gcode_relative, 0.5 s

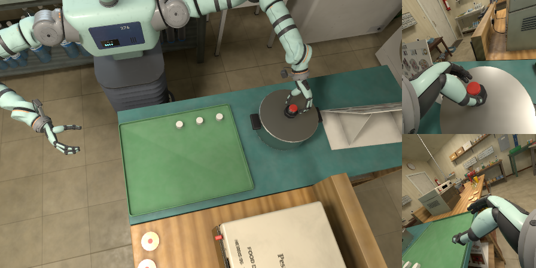R 460 -195 186, 12 96 -27, 99 -12 -1, 66, tips 13 0 104, 18 78 106, 3 79 105. L 483 618 179, 25 -32 -91, -75 -66 2, 45, tips 12 -10 105, 18 -68 105, 4 -68 105. Base. Camera 896 135 1085, -38 11 -92, 20 98 3

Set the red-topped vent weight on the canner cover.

T1 G91 G1 X0.0 Y0.0 Z0.0 A0.0 B0.0 C0.0 S66.0
T2 G91 G1 X-65.8 Y1.3 Z56.0
